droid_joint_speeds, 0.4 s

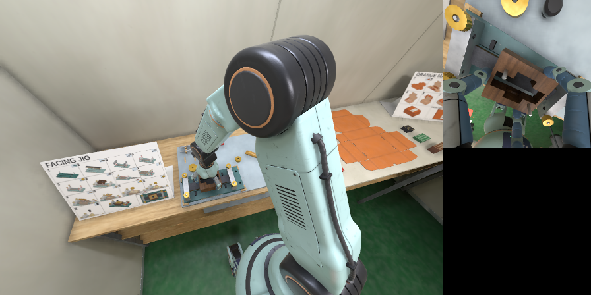R joints -25 26 122 -7 25 121, 362 175 86, 1 0 -100, 0 -100 0, 98, tips 0 -55 147, 51 28 147, -50 29 147. Torso joints 290. Base. Camera 44 192 734, 59 -15 -79, -24 -97 0

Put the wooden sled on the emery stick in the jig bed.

[-0.01, 0.03, 0.00, -0.01, -0.02, 0.02, 0.42, 0.000, -0.003, 0.001, 0.000, 0.000, 0.000, 0.000, 0.000, 0.000, 0.000, 0.000, 0.000, 0.000]
